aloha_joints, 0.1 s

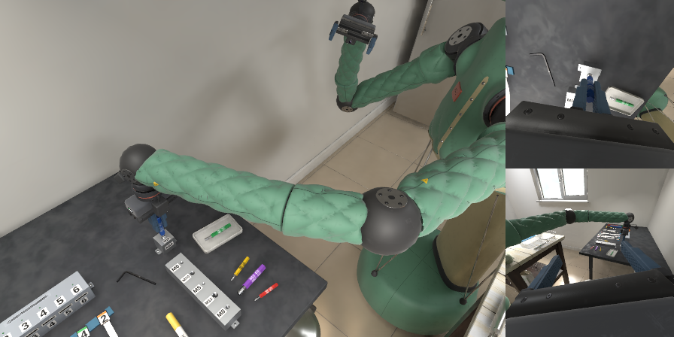R joints 39 25 -9 144 -96 70 -9, 513 -54 365, 23 97 -7, 95 -21 22, 110. L joints 95 45 -98 61 95 -88 163, 978 496 95, 0 0 -100, -55 -83 0, 11. Torso joints 594. Camera 661 1010 798, 11 -73 -68, -99 -14 -1
[1.663, 0.782, -1.710, 1.070, 1.662, -1.531, 2.839, 0.10, 0.673, 0.430, -0.155, 2.511, -1.670, 1.213, -0.154, 1.00, 0.594]

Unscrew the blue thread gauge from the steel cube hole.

[1.662, 0.781, -1.710, 1.066, 1.663, -1.533, 2.834, 0.20, 0.672, 0.430, -0.154, 2.511, -1.670, 1.213, -0.154, 1.00, 0.594]
